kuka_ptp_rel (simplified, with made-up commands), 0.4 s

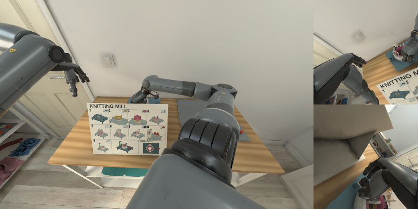R joints -19 79 12 111 99 -55 -46, 475 -445 919, 11 -9 -99, 64 76 0, 42, tips 17 17 124, 26 76 125, 6 76 125, -13 40 67. L joints 95 8 -52 64 68 -75 23, 603 -232 1166, 0 1 -100, -65 76 0, 96, tips 17 13 122, 29 -106 123, 6 -107 125, -18 -107 121. Torso joints 659. Base. Head -58 42. Camera 94 -71 1421, 39 -63 -67, -85 -53 0

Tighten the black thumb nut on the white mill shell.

R: PTP_REL {A1 8.42, A2 -0.71, A3 -5.32, A4 -4.58, A5 3.50, A6 -5.38, A7 -8.48}
R: GRIP(42.6)
L: PTP_REL {A1 -0.16, A2 0.30, A3 0.04, A4 0.71, A5 -0.12, A6 -0.16, A7 0.32}
